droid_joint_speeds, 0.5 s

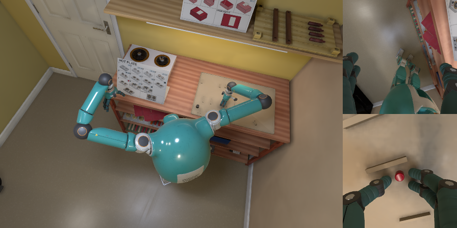R joints 89 118 -111 119 -86 58 64, 258 -514 891, -1 0 -100, -65 76 0, 26, tips 0 -22 145, 12 22 147, -12 21 146. L joints 111 91 -70 109 -61 107 -15, 361 320 1189, 0 0 -100, 47 -88 0, 126, tips 0 75 145, 12 -74 147, -12 -74 147. Torso joints 483. Base. Camera -382 238 2313, 43 -19 -89, -34 -94 3

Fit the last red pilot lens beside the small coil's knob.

[0.00, 0.00, 0.01, 0.00, -0.01, 0.03, 0.01, 0.91, 0.000, 0.016, 0.000, 0.000, -0.018, -0.001, 0.000, -0.013, 0.000, 0.00, 0.00, 0.00, 0.00, 0.00, 0.00, 0.00, 0.00, 0.000, 0.000, 0.000, 0.000, 0.000, 0.000, 0.000, 0.000, 0.000, 0.000, 0.000, 0.000, 0.000]
